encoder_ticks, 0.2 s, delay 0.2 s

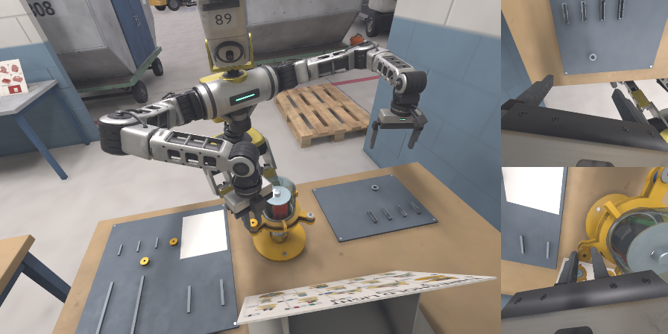R joints 112 40 -114 96 -74 79 44, 468 -193 158, 0 0 -100, -11 99 0, 24. L joints 111 60 -109 91 -79 89 -9, 466 347 178, 0 0 -100, -62 -79 0, 110. Torso joints 368. Base. Camera 850 -358 676, -71 33 -63, 49 87 -10
3325,2506,746,3145,1205,2947,2554,24,3313,2732,805,3086,1145,3064,1947,110,368,0,0,2048

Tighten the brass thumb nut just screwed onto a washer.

3326,2506,744,3145,1206,2947,2588,0,3314,2732,805,3086,1145,3064,1947,110,368,0,0,2048
